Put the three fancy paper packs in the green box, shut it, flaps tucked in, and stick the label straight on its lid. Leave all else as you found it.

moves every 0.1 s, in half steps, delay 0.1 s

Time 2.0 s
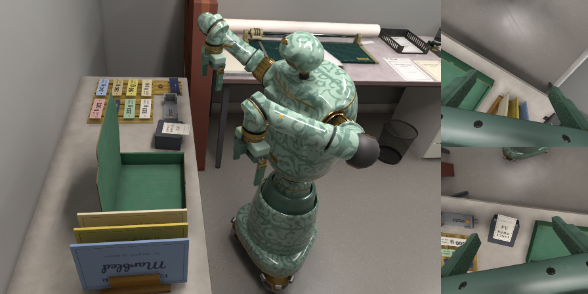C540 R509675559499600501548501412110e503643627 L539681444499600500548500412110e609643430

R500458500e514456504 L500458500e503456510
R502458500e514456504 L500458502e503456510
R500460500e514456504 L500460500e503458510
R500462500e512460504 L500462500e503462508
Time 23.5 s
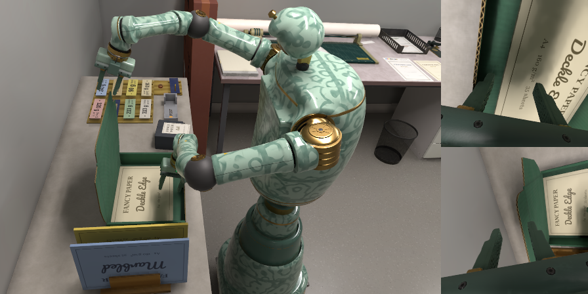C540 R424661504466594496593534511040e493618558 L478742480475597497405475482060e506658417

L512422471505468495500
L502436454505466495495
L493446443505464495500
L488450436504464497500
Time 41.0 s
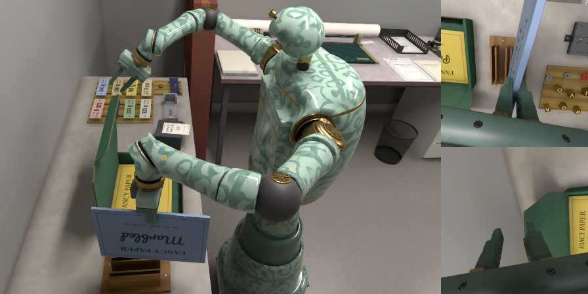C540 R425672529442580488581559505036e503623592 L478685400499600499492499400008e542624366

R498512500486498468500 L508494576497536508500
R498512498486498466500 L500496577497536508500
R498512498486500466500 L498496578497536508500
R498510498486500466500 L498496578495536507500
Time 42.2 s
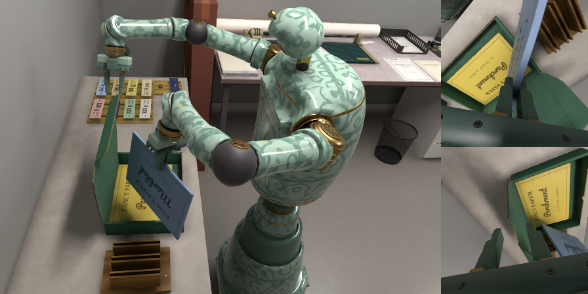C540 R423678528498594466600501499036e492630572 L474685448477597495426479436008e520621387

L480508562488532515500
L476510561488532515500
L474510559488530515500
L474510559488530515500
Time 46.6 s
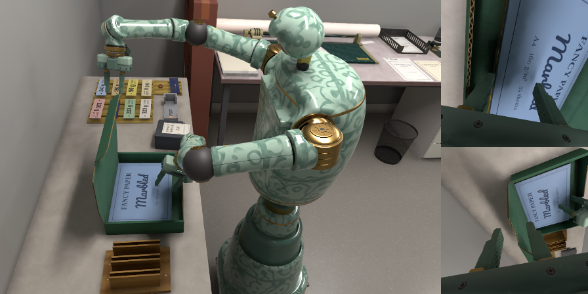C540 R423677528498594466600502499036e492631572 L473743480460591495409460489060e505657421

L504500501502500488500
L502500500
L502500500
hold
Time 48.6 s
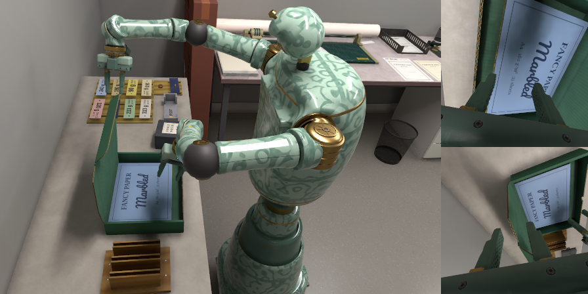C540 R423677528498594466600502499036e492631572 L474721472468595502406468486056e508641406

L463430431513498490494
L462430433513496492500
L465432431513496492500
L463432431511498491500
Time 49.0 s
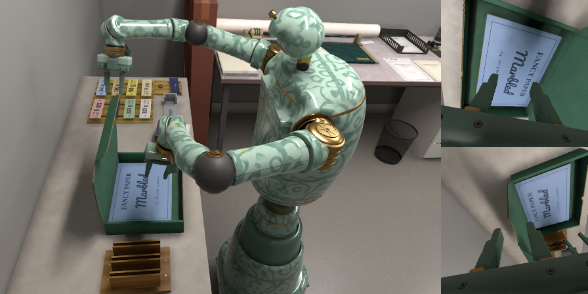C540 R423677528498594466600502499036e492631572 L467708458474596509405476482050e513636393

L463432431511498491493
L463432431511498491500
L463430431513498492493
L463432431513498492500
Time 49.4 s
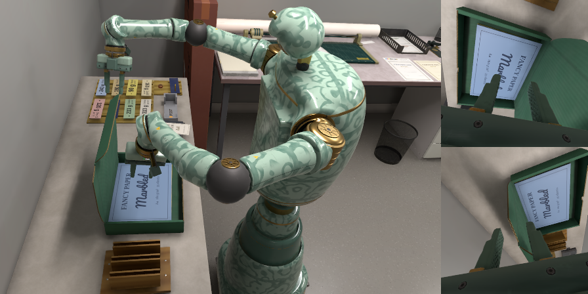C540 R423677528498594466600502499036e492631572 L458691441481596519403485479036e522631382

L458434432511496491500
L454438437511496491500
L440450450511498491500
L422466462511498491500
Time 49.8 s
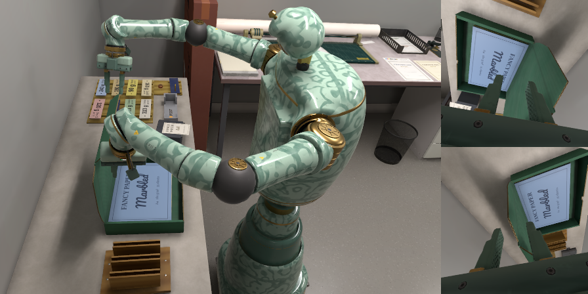C540 R424677528498594466600502499036e492631572 L450679429486595527403493476036e523630381

L419482473509498493500
L431490485504498497500
L459496493502498498500
L484498498
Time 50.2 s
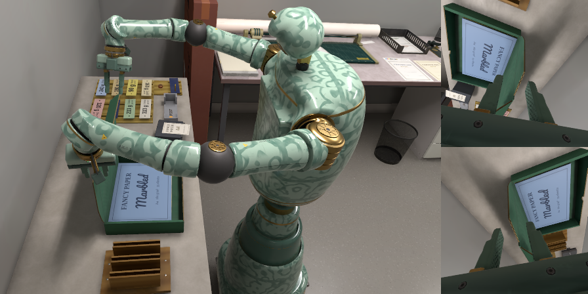C540 R423678528498594466600502499036e492631572 L435676423491594533403500475036e513631396

hold
hold
hold
hold
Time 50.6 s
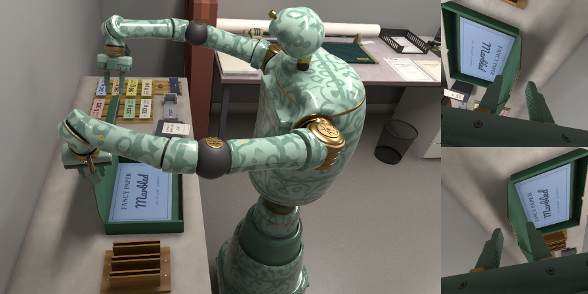C540 R423677528498594466600502499036e492631572 L434676423491594533403500475036e511631399

R501514496 L503514504
R497530490500500498500 L505530507
R498540486 L503540510e501530492
R498540484 L498540512
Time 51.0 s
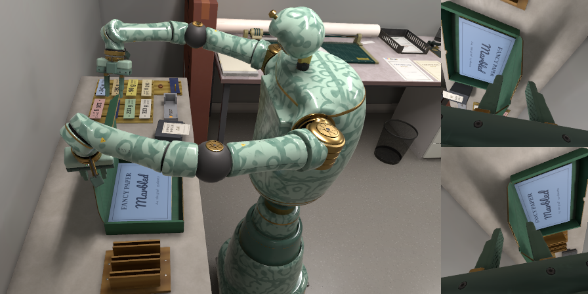C540 R423683526499594466600500499036e491634570 L434681424491594533403499474036e511635398

R500532488 L500532512500502500500
R501520494 L501520510
R503508496
hold
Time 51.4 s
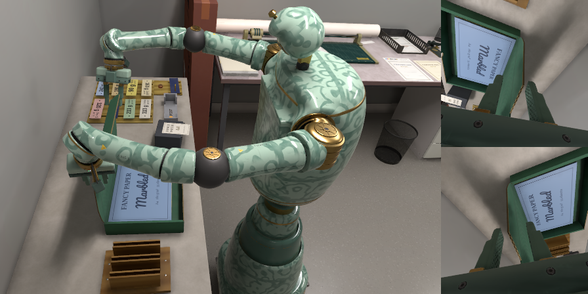C540 R423688524499594466600501499036e491636570 L434686426491594533403500475036e511638398

hold
R500498502500500500464 L502500500500500500464
hold
hold
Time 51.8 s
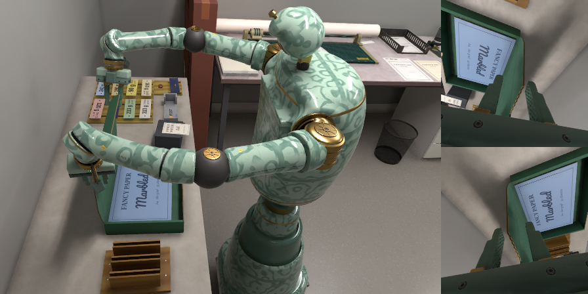C540 R423688524499594466600501499019e491636569 L434686426491594533403500475036e511638398

hold
hold
hold
R502500500500502502500 L502498502500498500500
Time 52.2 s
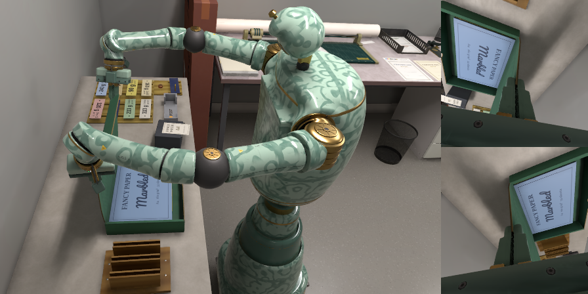C540 R423688524500594466600500499002e491636569 L434686426491594533403500475002e511638398

R506500499500508502500 L504498503500492502500
R508500499499516504500 L510498503500484502500
R514500500499526504500 L516500504501474504500
R518500498497534506500 L519500507501466504500
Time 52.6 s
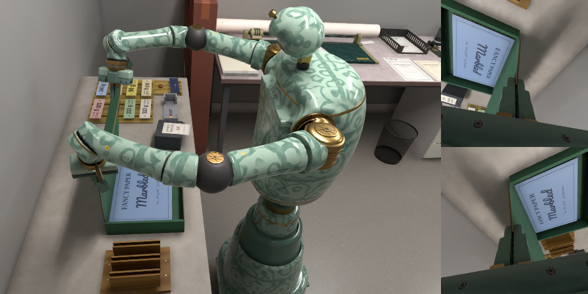C540 R424688524495594466600502491002e492636573 L435686426487594532405498467002e512638395

R520500499497538506500 L521500507501462504500
R518500498497538506500 L519502509501462504500
R518500498497538504500 L519502509503464504500e526482467
R519500496497538504500 L521502509503464504500
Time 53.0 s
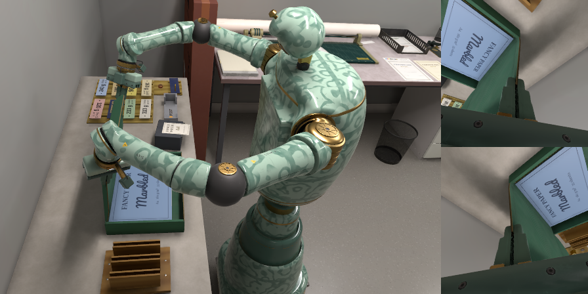C540 R429688524482593467593506465002e496634584 L439687428474593527418494443002e519636385

R517502496497538506500e517478524 L519502509503462504500
R517502496496538503500e514478518 L519502511503462504500
R517502496496538503500 L517504510505464505500
R517502496496538503500 L517504510505464505500
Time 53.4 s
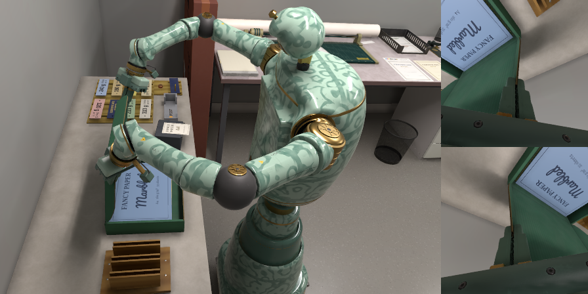C540 R433689523469591471580508441002e500630590 L443687429463591520437492423002e524633380

R517502494496538503500 L517504510505464505500
R515502494496538503500 L515504510505464505500
R515502494496538503500 L515504510505464505500
R515504494494536503500 L513504508505464505500
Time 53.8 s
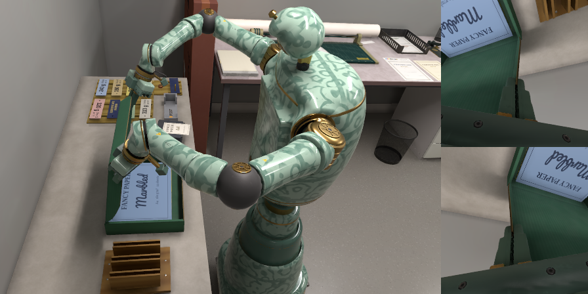C540 R437690522457588478557508418002e502626591 L446688432453588511464492407002e526629378

R513504494494536503500 L513504508507464505500
R513504494494536501500 L513504508508464503500
R513504494494538501500 L511506508508464503500
R513504494494538503500 L513506508507464505500
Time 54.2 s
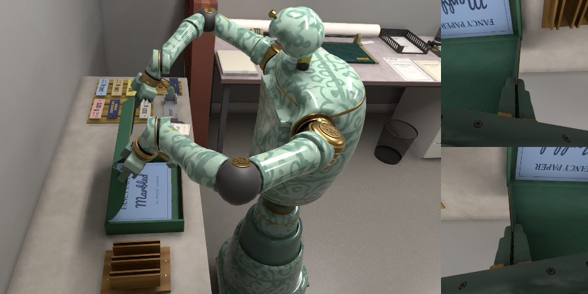C540 R439690521450585485537505407002e501624590 L449688434448585503486495401002e525628379

R515506494492536503500 L513506508507462505500
R515506494492534503500 L513508508507464505500
R524512499493528509500 L524514505507474511500
R538522503494518517500 L538522503504484519500e503504494
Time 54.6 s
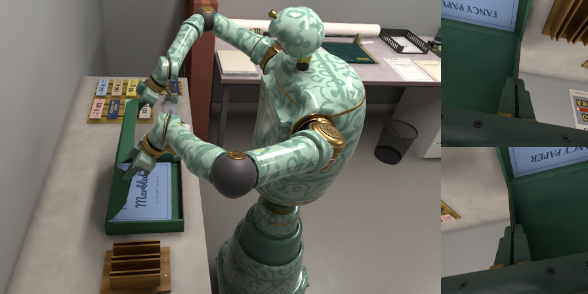C540 R442691519443582493512500401002e500622586 L451689436443582493511499401002e523626382

R546530506497508526500e499508504 L548528502501490524500e506516489
R549536510498504528500e497528510 L552534501499494526500
R549540510498504528500e494558511 L552538501499498526500
R549544510499504526500e494586513 L550540501498498528500
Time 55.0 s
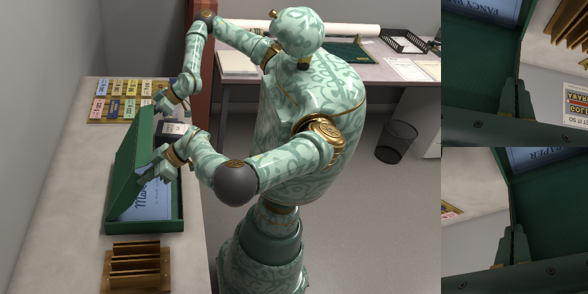C540 R452697520425566492508498400002e500626588 L461695438426566489515501401002e524630380

R545548510499502526500e500604514 L548544500499498526500e499572496
R543552510499502526500e508616513 L544546502501498526500e507598493
R539556509498502528500e517622508 L540548501501498526500e521616491
R535560511499504526500e528618506 L536550501501498526500e531618494
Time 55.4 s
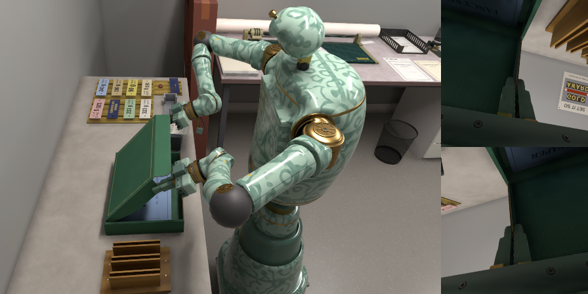C540 R462705520411545490509496400002e500648591 L471704439411545488515502401002e523647379

R531564510499504526500e536612503 L534552500500500528500e538610499
R529566510499504526500e544604502 L530554500500500528500e544600504
R525568509499504524500e549594498 L526556499500498528500e547590508
R523566511499504524500e549584494 L524554499501498526500e547580512
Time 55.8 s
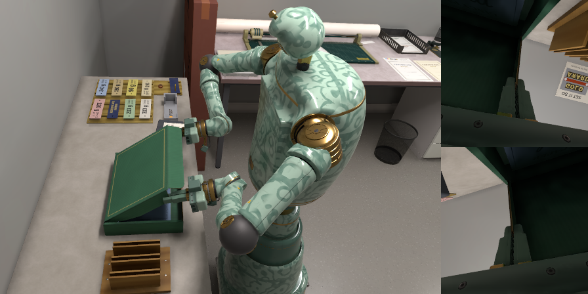C540 R469716521403520489510495401002e507672592 L478715439403520487514503401002e531672380

R519558511500504518500e543568494 L520544499501500520500e541562509
R513546510499504510524e535548496 L514532500500500512500e534542504
R507530509500504502500e522526499 L508516499501500504500
hold
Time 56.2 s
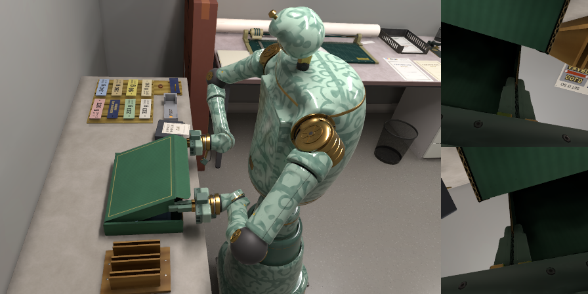C540 R473726522401503489511495401026e516688590 L482724440401504486514504401002e540688384

hold
L502504498502502498500
hold
hold
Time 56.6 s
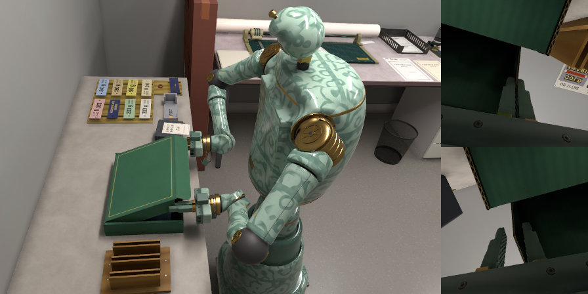C540 R473726523401505490510495401026e517688590 L482724440401504486514504401002e540688384

hold
hold
hold
R498500498
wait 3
R516500500e515510506
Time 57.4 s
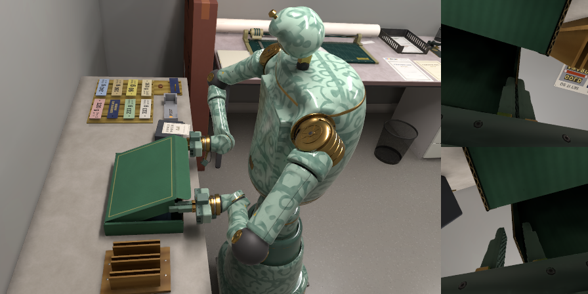C540 R473726522401505490510495401026e517688590 L482724440401504486514504401002e540688384

R534502504e529518512
R547504510502498498500e530516518
R550502519506496497500e523502525
R532494534513490494500
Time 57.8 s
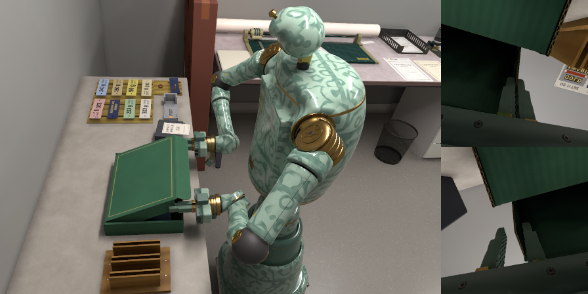C540 R480727524401506489510496401026e522690594 L482724440401504486514504401002e540688384

R510488548522484489500
R493482541526480485500e500424563
R484476528526480485504
R478472515526480485500
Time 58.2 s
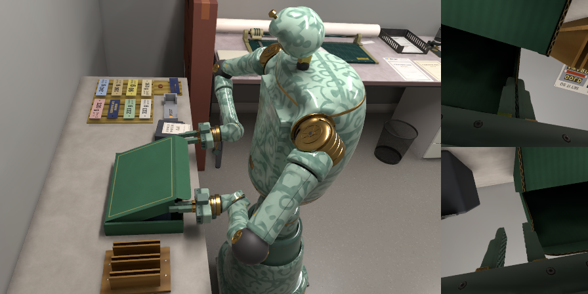C540 R482725532403516481521508403026e522680603 L482724440401504486514504401002e540688384

R475470509528480484500e499426538
R475470505528480484500e509434536
R477468505526480485505e518440535
R477468505526478485500e516438528
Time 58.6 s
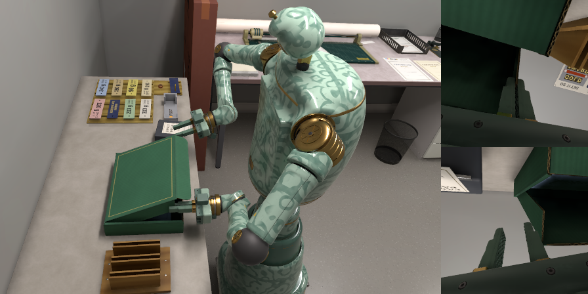C540 R477719534410532471537525410030e522664612 L482724440401504486514504401002e540688384

R479470505528478484500e519446525
R479470503528480484500e517454520
R482470502526480483505e512458514
R484470496526478485500e500458502
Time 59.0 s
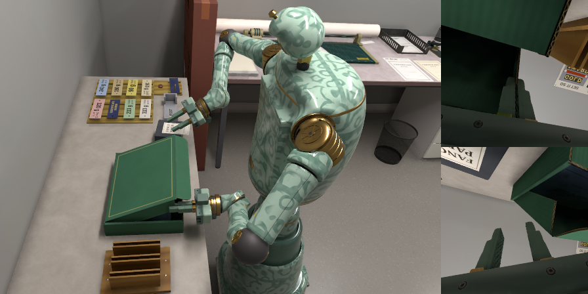C540 R472712535421550466556537426040e527650618 L482724440401504486514504401002e540688384

R490470487526478485500e487458494
R495474475528480484500
R502478466528480484508e457466470
R510480453528480484500e447466461
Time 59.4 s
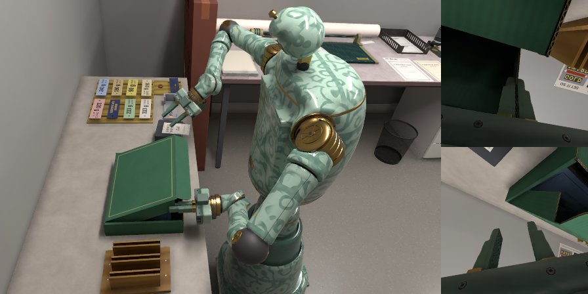C540 R470706532433565465571543444048e521642615 L482724440401504486514504401002e540688384

R518482442526478483504e437460445
R523486432526480485500e427448428
R526490427526480485504
R526494421526480485500
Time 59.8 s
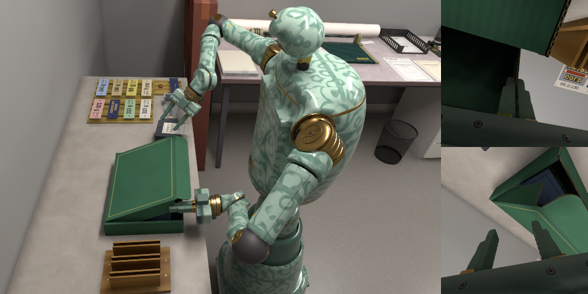C540 R473703521444577469581544462052e511635605 L482724440401503486514504401002e540688384

R529498415526482485500
R530504411524482485500
R530510407524482485509
R531514403522482487500
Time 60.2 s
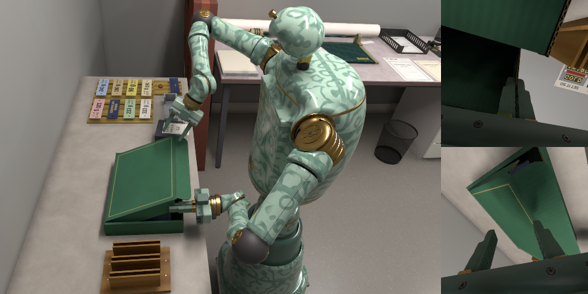C540 R479703503457587478590540483056e497624581 L482724440401504486514504401002e540688384

R529518399522482487500
R526522407520484486500
R523524420518486488500
R515526444515488492500
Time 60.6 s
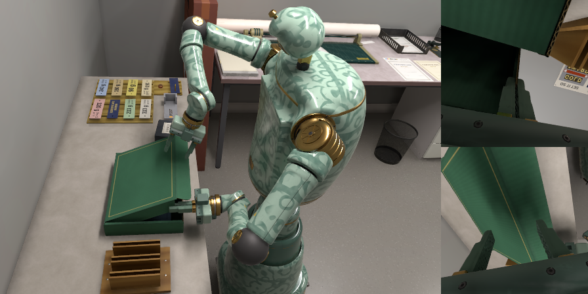C540 R485708481469595490595532503065e491623547 L482724440401504486514504401002e540688384

R509530465511490493500
R503526480507492495500
R499520490504496497500 L502502500503502496524
hold
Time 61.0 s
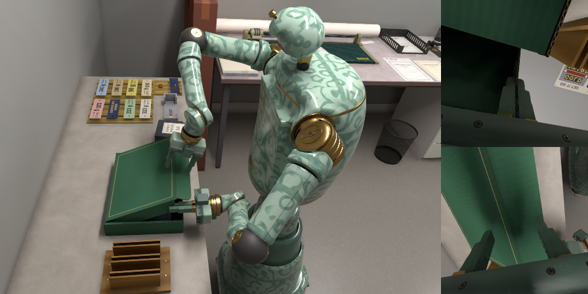C540 R487713474474596496596527511065e491626540 L482724440401504486514504401002e540688384

hold
hold
hold
R500500500 L500498500
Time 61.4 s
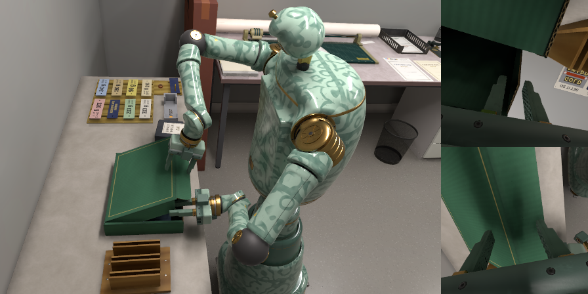C540 R486714474474597497596526512065e491627539 L482725440401505487513504401026e540688383

hold
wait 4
L498498500
hold
L500500500
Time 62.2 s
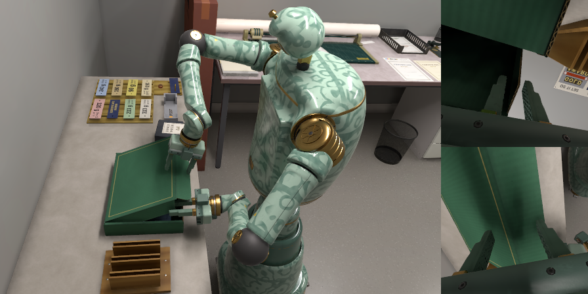C540 R486714473474597496596526512065e491627539 L482724439401505487513505401026e540687383

hold
hold
L516500502e516512498
L534500504e531522494
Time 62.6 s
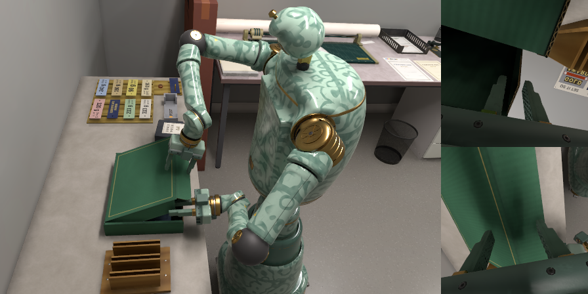C540 R486714473474597496596526512065e491627539 L482725440401505487513505401026e540687383

L551502499498502500500e534516488
L554500489495504495500e537504477
L538492471487510490500e532472454
L516484456480518485496
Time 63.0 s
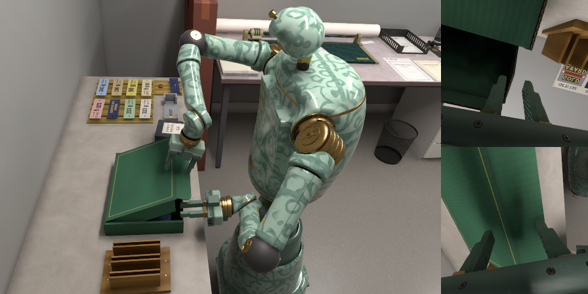C540 R486714474474597496596526512065e491627539 L492725438401508489511501401026e547690380

L493478461476522481500
L475474475475522479495
L463470487474522481500
L459468493476522481495e498426469
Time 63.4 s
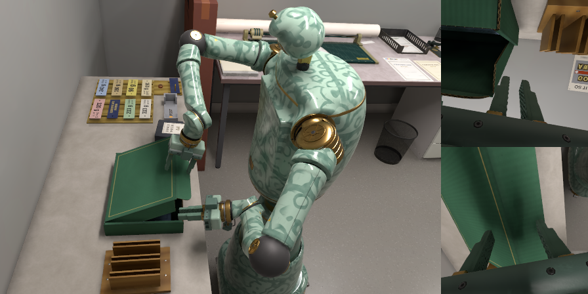C540 R486714474474597496596526512065e491627539 L488719431403523503492481402017e547670367

L458468495474522481500e501430474
L460468497475522479497e503434480
L460468497475522479500e502438484
L458468497474522481500e504444486
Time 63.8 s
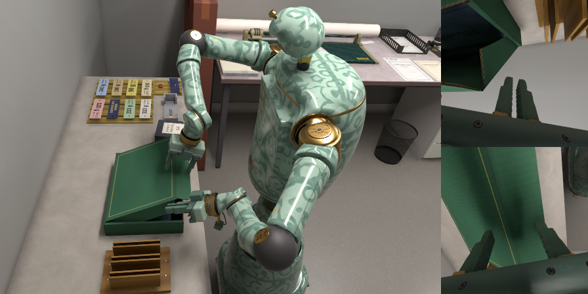C540 R486714473474597496596526512065e491627539 L480713430408537512475468409008e548659363

L456474498476522481500e493446495
L453480502477522479492e477442505
L451490508475522479500e466452514
L446498511474522481500e454460526
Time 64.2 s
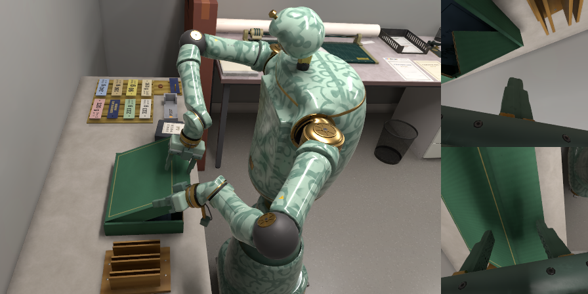C540 R486714473474597497596526512065e491627539 L470708429417553518456458421000e546647362

L441510517474522481500e441458537
L437516522474522481500e433464548
L434526526475522479500e430472557
L432532529475522479500e426478569
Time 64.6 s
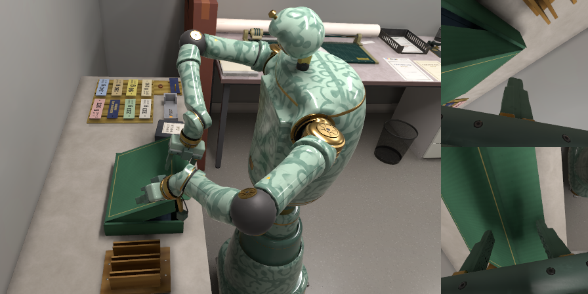C540 R486714473474597497596526512065e491627539 L457711433430568519437453438000e534639369

L429534531474522481500e427492577
L427534531474522481500e433502582
L427534531474522481500e438516587
L429534531474522481500e446534588
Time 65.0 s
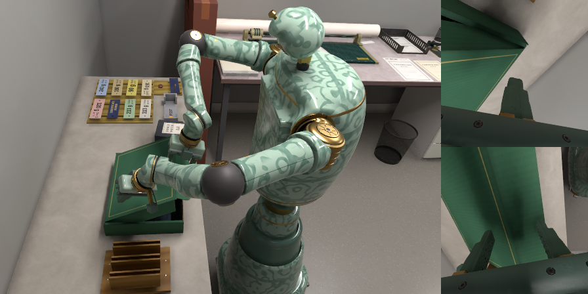C540 R486714473474597497596526512065e491627539 L439719441446583514420455461000e515637390

L429534531474522481500
L429536531474520481500
L438538528476518483500
L457544523482516486500
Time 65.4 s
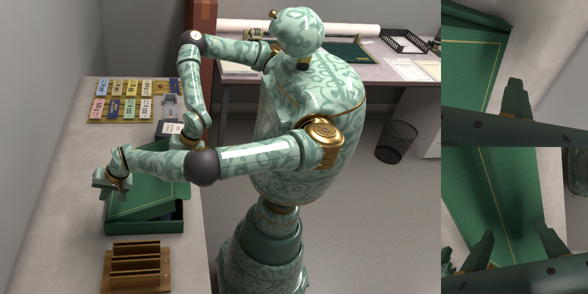C540 R486714474474597497596526512065e491627539 L424727447461592506409462481000e506649414

L482552514489510492500
L503560504492504497500
L512552498496502499500
L512538500
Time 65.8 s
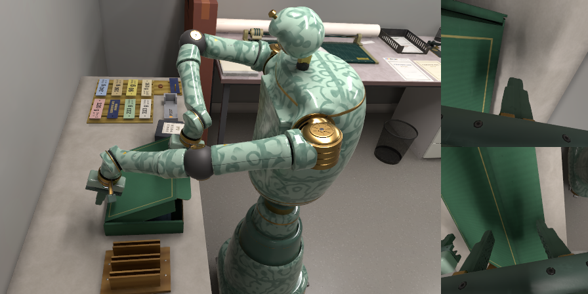C540 R486714474474597496596526512065e491627539 L422737450465594503407466488000e505658425

L508520499
hold
hold
hold
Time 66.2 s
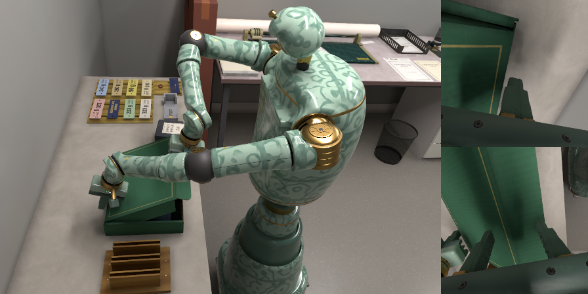C540 R486714474474597496596526512065e491627539 L424741449465594503407466488000e506661425

R500500500 L504500499
R500504502 L510500501
R496510501 L514498502
R492516501 L514498502
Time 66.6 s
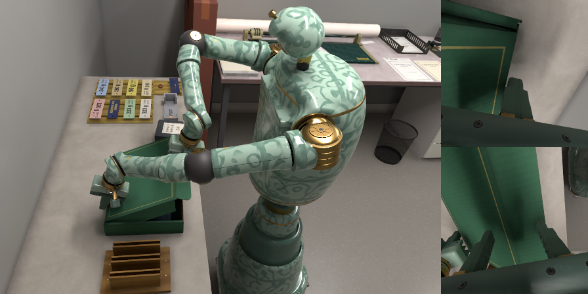C540 R486715474474597496596526512065e491628539 L425741450465594503407465488000e506661424

R488522500 L510498501
R482526500 L508500501
R476528499
R474528499
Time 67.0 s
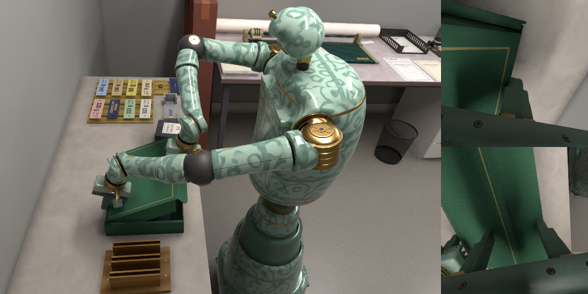C540 R483720473475597496596525512065e490631539 L426741450464593503407465488000e506659421

R472528498
R472526498
R478530499
R484534500
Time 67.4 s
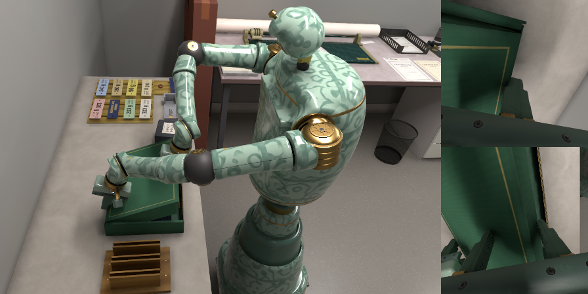C540 R479725473476597496596525512066e490637539 L426741450464593503407465488000e506659421

R492536501
R498538502
R500536500
R498528500
